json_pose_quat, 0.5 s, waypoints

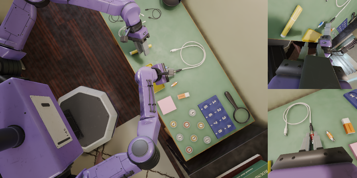R 658 -49 32, 71 -17 -69, -24 -97 0, 13. L 574 100 117, -3 -68 -73, 42 -67 61, 30. Camera 419 -94 998, 3 7 -100, 87 -50 -1
{"right": {"position": [0.658, -0.049, 0.032], "rotation": [0.048, 0.911, -0.110, 0.394], "gripper": 0.013}, "left": {"position": [0.574, 0.100, 0.117], "rotation": [0.356, 0.909, 0.196, -0.093], "gripper": 0.030}}

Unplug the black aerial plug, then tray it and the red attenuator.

{"right": {"position": [0.558, -0.042, 0.064], "rotation": [-0.030, 0.917, 0.065, 0.393], "gripper": 0.000}, "left": {"position": [0.568, 0.011, 0.091], "rotation": [0.363, 0.924, 0.103, -0.055]}}
